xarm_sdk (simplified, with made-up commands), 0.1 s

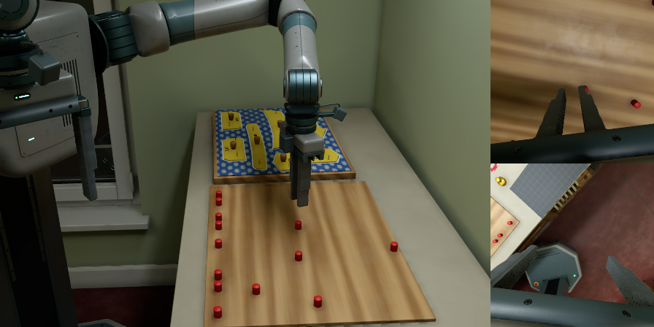R 433 -303 331, 0 0 -100, -38 -93 0, 128. L 519 311 72, -1 1 -100, 77 -64 -1, 24. Base. Camera 981 -707 677, -46 78 -42, 86 50 -2
right.set_servo_cartesian([433.1, -303.2, 330.5, 179.9, -0.1, -22.3])
right.set_gripper_position(850)
left.set_servo_cartesian([518.8, 310.8, 72.2, -179.3, -0.4, 50.0])
left.set_gripper_position(159)
base.move(0.0, 0.0, 0.0)

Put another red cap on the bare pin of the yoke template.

right.set_servo_cartesian([432.8, -303.2, 330.3, 179.9, -0.1, -22.3])
left.set_servo_cartesian([531.3, 284.8, 56.4, -179.7, -0.2, 48.5])
base.move(0.0, -0.1, 0.0)
